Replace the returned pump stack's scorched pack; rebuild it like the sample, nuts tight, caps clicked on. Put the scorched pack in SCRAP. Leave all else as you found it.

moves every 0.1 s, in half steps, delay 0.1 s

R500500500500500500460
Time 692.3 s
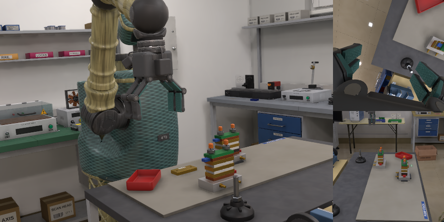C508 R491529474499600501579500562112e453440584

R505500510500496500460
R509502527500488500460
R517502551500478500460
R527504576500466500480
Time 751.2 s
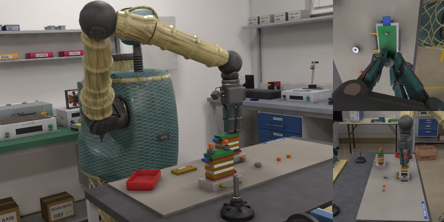C508 R555563592500600499465501594018e450465549

R500500504503390499500e503562452
R500500504503390499500e504564455
R500500504502390501500
R500500504502390501500e508558462
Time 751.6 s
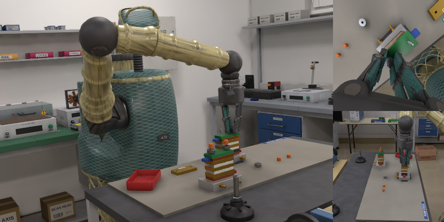C508 R555563592500600499407500538018e451478539

R500500504502390501500
R500500504503390499500e507556469
R500500504503390499500
R500500504502392501500e510552474
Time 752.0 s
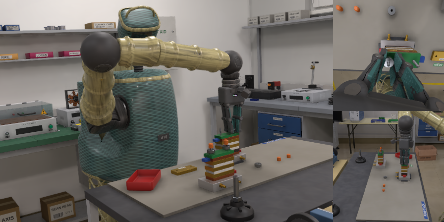C508 R555563592500600499410500457018e452489532

R500500504502396501500
R500500504503414499500e507542481
R500500504503436499500
R500500504502464501500
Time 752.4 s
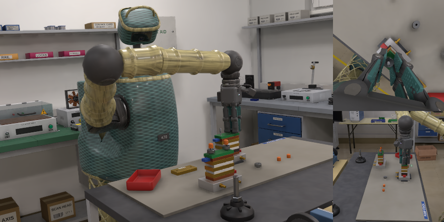C508 R555563592500600499458499409018e454499528

hold
hold
R500500504500498500519
hold
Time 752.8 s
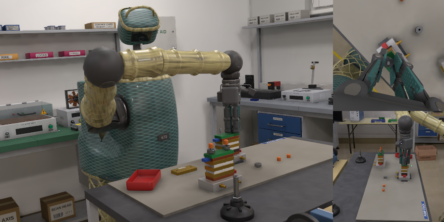C508 R555563592500600499468499405018e454500527

hold
R499500502
R499500502502504501500
R500500500502528501500e497496501
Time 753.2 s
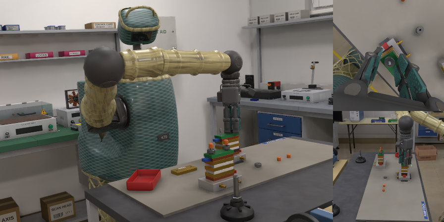C508 R555563593500600500468500405037e455500527

R500500500500556500500
R500500500500582500500e493468514
R499498502500600500500e491462518
R500498500500606500500
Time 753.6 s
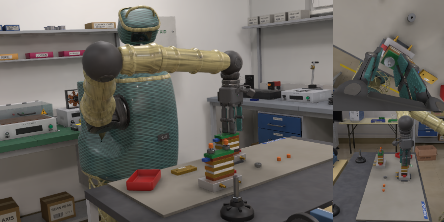C508 R555563593500600500427500431037e454497529

R500500500500608500500e493452525
R501498503499608502500
R502500501499608502500e494452528
R500498500500610500500
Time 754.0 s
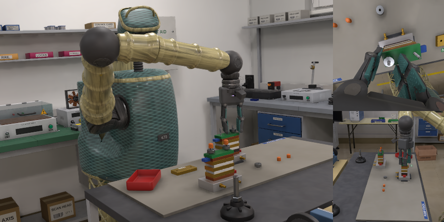C508 R555563593500600500400500506037e452486535

R498498499500610500500e492450533
R500498500500608500500
R502500501500608500500e495446541
R500498500500608500500
